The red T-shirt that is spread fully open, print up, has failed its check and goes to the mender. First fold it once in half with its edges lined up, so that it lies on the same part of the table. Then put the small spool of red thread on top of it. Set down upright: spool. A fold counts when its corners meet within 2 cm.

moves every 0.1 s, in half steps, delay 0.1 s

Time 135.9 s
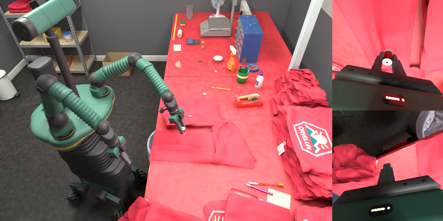C543 R439770440533594490528500596000e360657470 L516790513533593482547500588027e444693577

hold
hold
hold
L499512510
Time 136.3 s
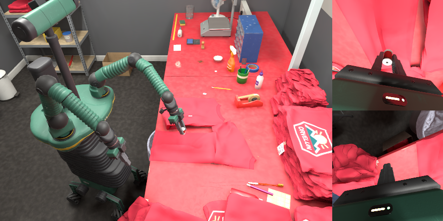C543 R439770440533594491528500596000e360657470 L515790512533593483547500588027e444693576

L500528518
L502548528
L504560532
L501564524
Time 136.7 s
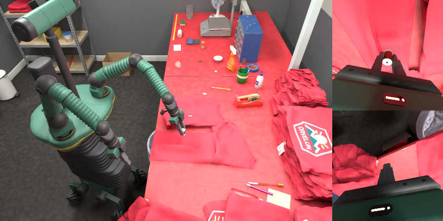C543 R439770440533594491528500596000e360657470 L516798516533593483547500588027e445695577

L498558512
L497544503
L499532502
L497524500500502500500
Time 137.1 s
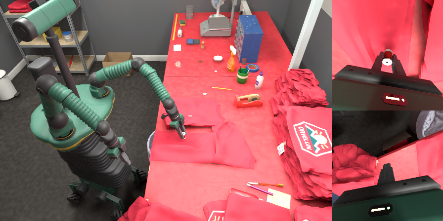C543 R439770440533594491528500596000e360657470 L516809519533593482547500588027e448701577

L497522500
L497512500
hold
hold
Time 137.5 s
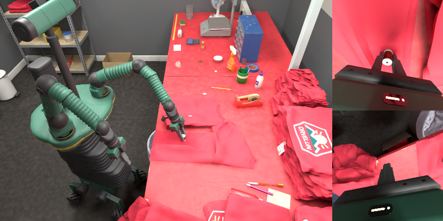C543 R439770440533594491528500596000e360657470 L516814519533593482547500588027e449704575

hold
L499498502500500500533
hold
hold
hold
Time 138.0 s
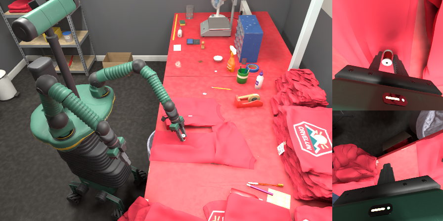C543 R439770440533594491528500596000e360657470 L516814519533593482547500588042e449704575

hold
hold
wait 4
L496484502e499498510
L495470503
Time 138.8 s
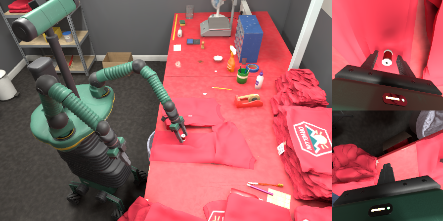C543 R439770440533594491528500596000e360657470 L516814519533593482547500588060e449704576

L493462505
L490456505
L484440510
L473426516
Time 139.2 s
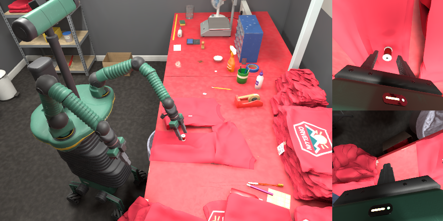C543 R439770440533594491528500596000e360657470 L515807519533593482547500588060e447700578

L457418532502502501500
L441418545500504503500
L435426552502506504500e452438557
L437438549503506505500
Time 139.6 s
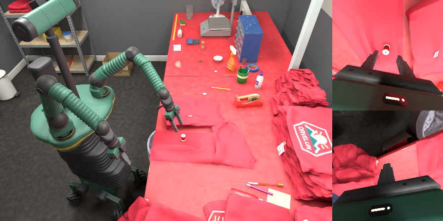C543 R439770440533594491528500596000e360657470 L507791525533593482548500587060e439685585

L451454537502506504500
L465468526502504504500
L481482513
hold
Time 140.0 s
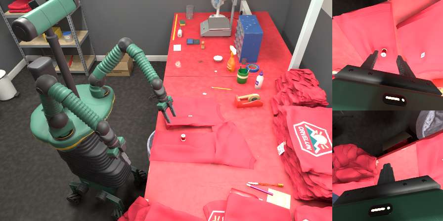C543 R439770440533594491528500596000e360657470 L497781533530594482552500586060e430676593

hold
hold
hold
R497498500500500500540
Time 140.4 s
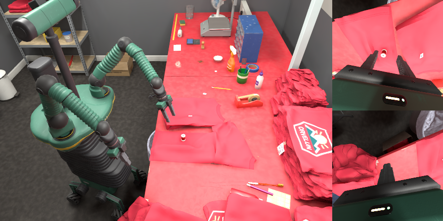C543 R439770440533594491528500596000e360657470 L496780534529594482552500586060e429675594

R497498500500500500540
R497496500500500500540
R497496500500500500538
hold
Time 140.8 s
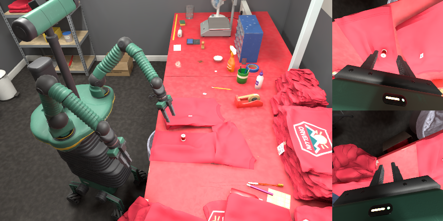C543 R439770440533594491528500596032e360657470 L496780534529594482552500586060e429675594

hold
hold
hold
hold
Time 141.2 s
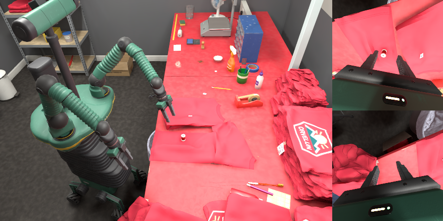C543 R439770440533594491528500596055e360657470 L496780534529594482552500586060e429675594

hold
hold
hold
hold
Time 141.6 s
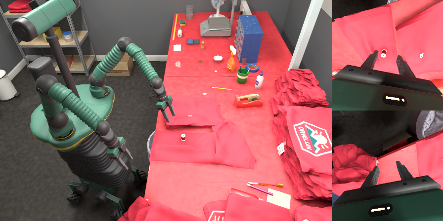C543 R439770440533594491528500596055e360657470 L496780534529594482552500586060e429675594

hold
hold
hold
hold
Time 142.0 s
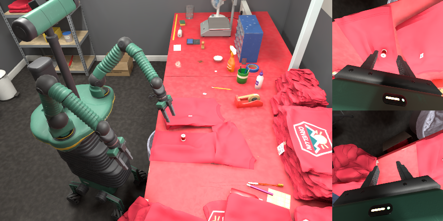C543 R439770440533594491528500596055e360657470 L496780534529594482552500586060e429675594

done
